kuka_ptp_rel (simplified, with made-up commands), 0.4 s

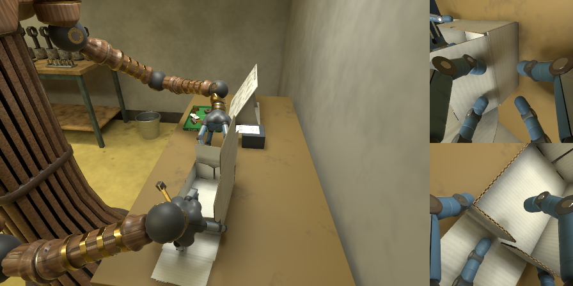R joints 48 31 -59 95 67 -98 29, 648 -129 42, -6 63 -77, 100 -1 -8, 160, tips 0 -68 180, 60 0 179, -1 111 177, -40 0 177. L joints 65 53 -86 100 91 -70 -23, 673 164 102, 10 -72 -68, -61 50 -62, 74, tips 0 47 179, 46 1 179, 0 -47 179, -47 0 179. Torso joints 344. Base. Camera 831 -591 659, -18 82 -55, 98 21 -1

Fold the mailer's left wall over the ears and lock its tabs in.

R: PTP_REL {A1 -0.02, A2 0.00, A3 0.00, A4 -0.14, A5 0.00, A6 0.05, A7 -0.10}
R: GRIP(144.6)
L: PTP_REL {A1 -2.51, A2 0.86, A3 -3.45, A4 6.40, A5 -15.13, A6 5.57, A7 20.86}
L: GRIP(73.7)
L: SET_index({index_x 1.1, index_y -1.0, index_z -0.7})
SET_base({forward 0.1, left 0.1, turn_left 0.06})
